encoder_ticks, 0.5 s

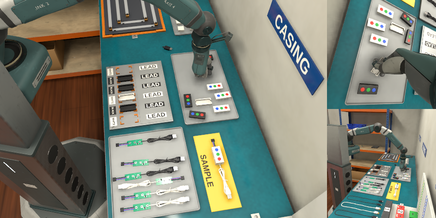R joints 65 67 67 47 125, 348 -572 15, 59 -10 -80, -79 14 -60, 0, tips 46 62 109, 20 42 63, 5 44 117. Torso joints 682. Base. Camera -434 -565 846, 56 11 -82, 18 -98 -1
2787,2805,2810,2580,3473,0,46,62,109,20,42,63,5,44,117,682,0,0,2048

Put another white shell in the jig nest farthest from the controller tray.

2787,2807,2808,2579,3474,0,40,62,110,20,42,64,5,46,117,682,0,0,2048
